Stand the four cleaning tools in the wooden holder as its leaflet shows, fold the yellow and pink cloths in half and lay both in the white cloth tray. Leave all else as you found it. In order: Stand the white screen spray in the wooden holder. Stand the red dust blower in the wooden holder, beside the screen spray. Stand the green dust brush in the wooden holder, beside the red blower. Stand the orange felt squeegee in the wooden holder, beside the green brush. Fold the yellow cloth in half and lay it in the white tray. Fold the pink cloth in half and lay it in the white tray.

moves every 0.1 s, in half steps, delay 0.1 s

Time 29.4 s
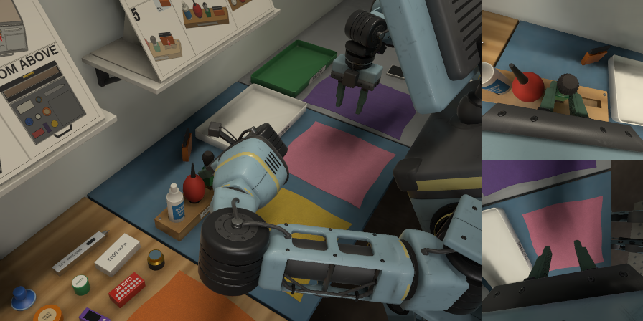C542 R571659488500600500583500444044e636609529 L481677444442571540557500582023e497625347

L504504498
L504506498
L502508500
L500510500
L500512500
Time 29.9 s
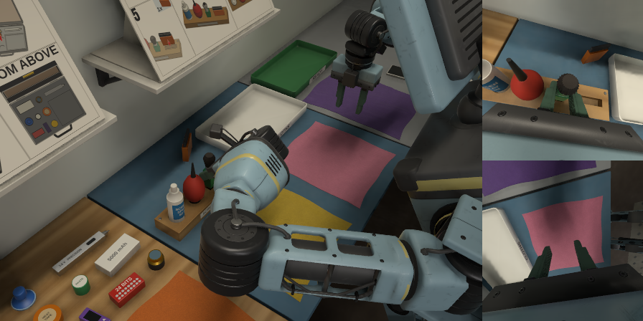C542 R571659488500600500583500444044e636609529 L481678444442571540557500582023e497625348

L500512500
L500512500
L500510500
L500510500
L500510500
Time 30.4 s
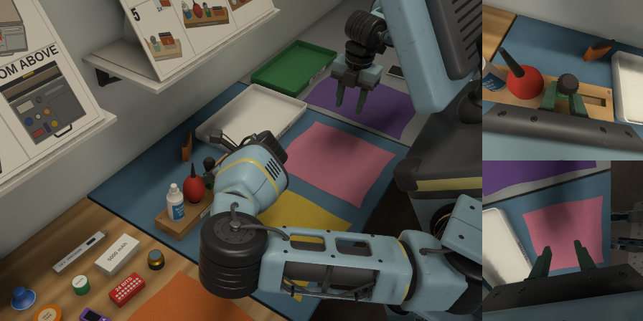C542 R571659488500600500583500444044e636609529 L481681444442571540557500582023e497627348

L500512500
L500510500
L500500500
hold
hold
hold
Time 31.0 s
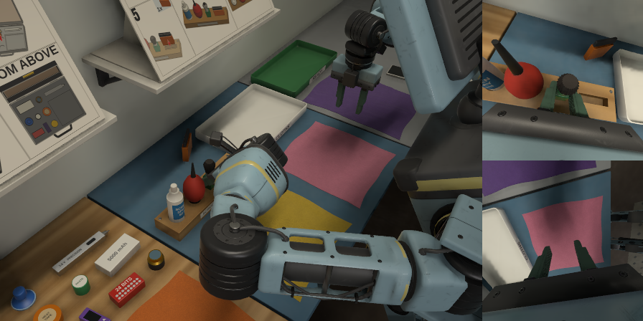C542 R571659488500600500583500444044e636609529 L481683444442571540557500582023e497628348

hold
hold
L500500500500500500510
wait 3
R500500500500500500503
R482504499502506504500 L508490494
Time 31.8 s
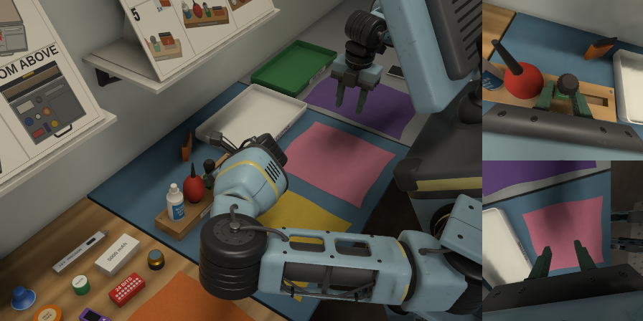C542 R571659488500600500583500444044e636609529 L481683444442571540557500582033e497628348

R456510498505514510504 L521474485500498500500
R438512497507518512500 L531462478502496498500
R432514497507520514505 L537460472502496496500
R420516496507524518500 L536474462505488486500
R406518493505528522506e443496479 L533494450510474470503
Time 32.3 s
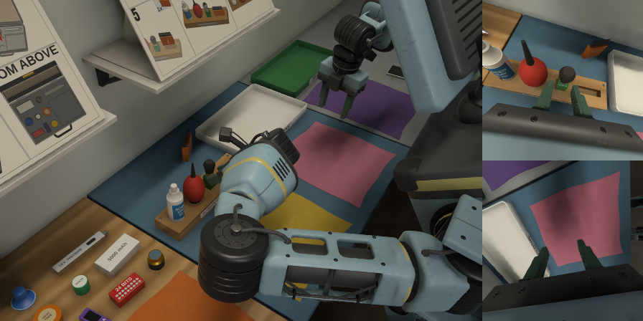C542 R559661487492600505574509434056e628609527 L488676439442571540555498584033e497625344

R396520493503530526500 L529514437512458457500
R394520493501532528505 L530526427513444449503
R394522493499530528500 L534530422513436445500e507514450
R392520493496530530506 L534530418509430444500e509510446
R392518491492530532500 L534532416505426446500
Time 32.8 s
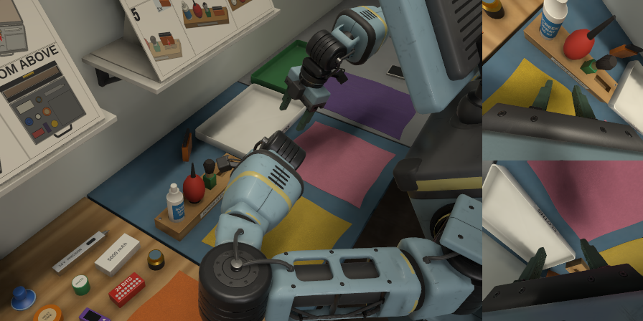C542 R534666485474596511552524418067e611611521 L496678424457586529516476596039e498627332

R392520491488528531505 L534532414499422450504
R394520493486526531500 L534528418494424456500
R394518493484526531506 L532524426490430461500
R394516491480526531500 L527522437488442469500
R398516489479524529503 L521516451489452477500
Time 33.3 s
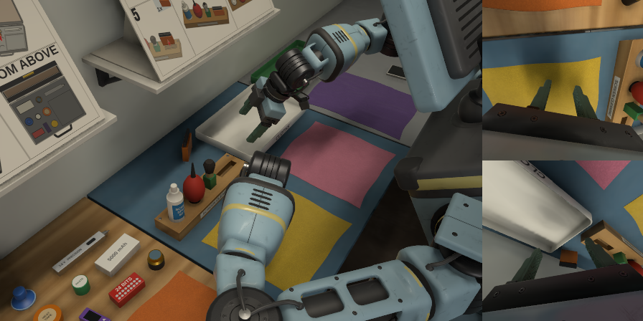C542 R504671483451586512521524405084e597619513 L505686401487599509440485579043e501632318

R410516491479518527500 L512510469493468488500e505496482
R428512492483514521503e471528473 L505504488496488494500
R440510495483512517500
R440504495483510519500
R458512496487508513500
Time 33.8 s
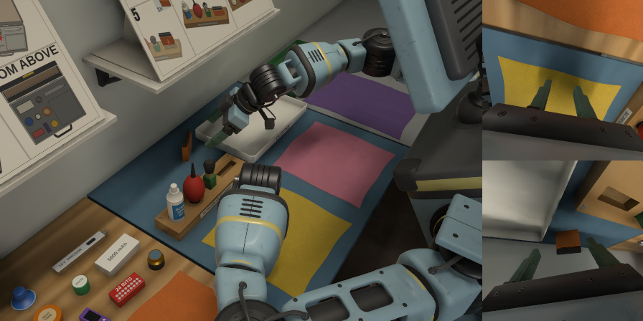C542 R479675480433574506497506400090e587628504 L509689392500600501418500557043e503631314

R480502499 L500500500
hold
hold
R500502500
R488512497
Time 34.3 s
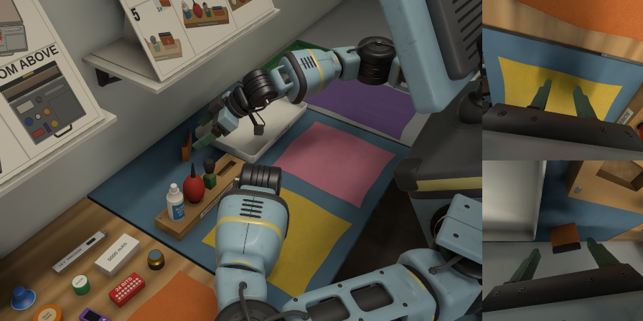C542 R473676479429570504494500400090e585632501 L509689391500600500418500557043e503631314

R474524495500502498496
R464532494
R464534498500500500500
R470532500
R476522501500500502473
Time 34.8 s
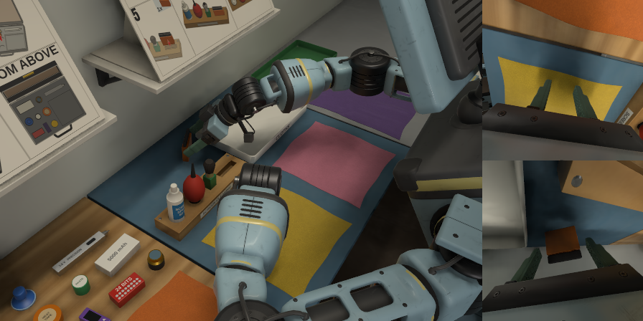C542 R466683478430571505493500400086e579636493 L509689391500600500418500557043e503631314

R486512499
hold
hold
R502498500
R504482496500502500494
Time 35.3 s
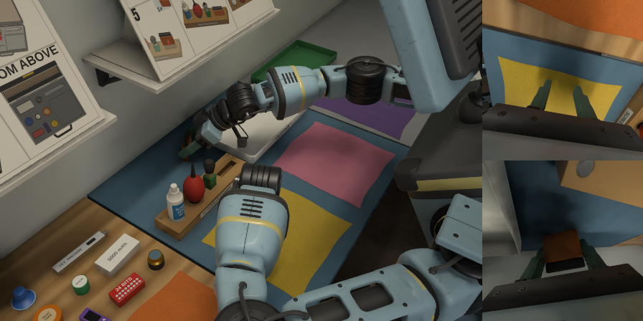C542 R463686478429571505493500400064e577639489 L509689391500600500418500557043e503631314

R510464493500506500500
R527460479500516500500
R544464466500526498500
R558468453500534498500
R569468445500540500500
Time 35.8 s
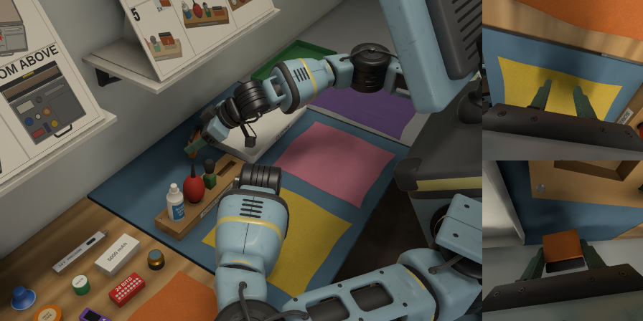C542 R470677472431571515478500402063e579632493 L509689391500600500418500557043e503631314

R571470446500540500500e495460490
R567474447500538498500
R554490457502530498500
R540508468502522498500
R523524483500514498500
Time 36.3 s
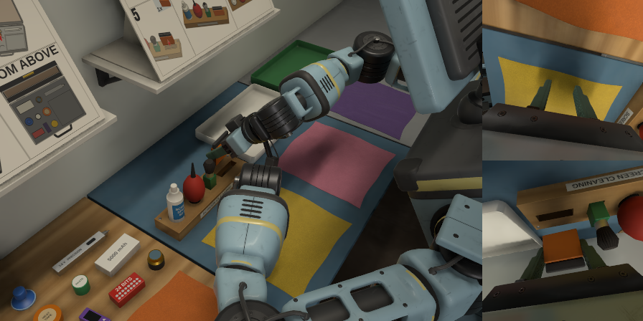C542 R487671460439571535450500413063e578624491 L509689391500600500418500557043e503631314

R510532493
R504522496500502500500
hold
hold
hold
R502500502
